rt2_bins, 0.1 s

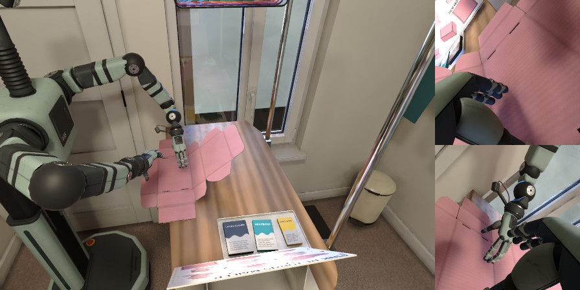R 394 -56 1005, 14 33 -93, 38 85 36, 81, tips 12 -10 103, 18 89 104, 3 90 105, -11 90 102. L 502 114 881, 1 0 -100, -13 99 0, 81, tips 13 10 103, 18 -88 105, 3 -90 105, -11 -90 102. Base. Camera 491 -814 1661, 17 78 -60, 98 -20 1

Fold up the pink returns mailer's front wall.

0 116 133 117 134 124 128 0 128 128 128 128 128 128 128 128 128 128 128 128 128 128 127 128 128 125 0 128 128 128 128 128 128 128 128 128 128 128 128 128 128 128
